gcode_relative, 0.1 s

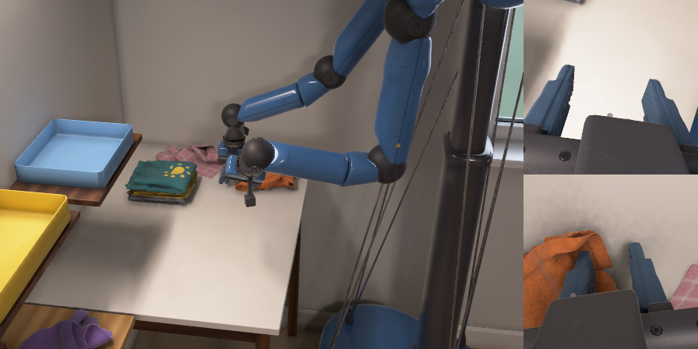R 548 -170 24, 0 0 -100, 100 0 0, 36. L 471 186 240, 34 -61 -72, -94 -21 -26, 69. Base. Camera 163 1789 1232, 13 -85 -51, -99 -15 0

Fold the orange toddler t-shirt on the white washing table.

T1 G91 G1 X-2.4 Y0.1 Z-0.5
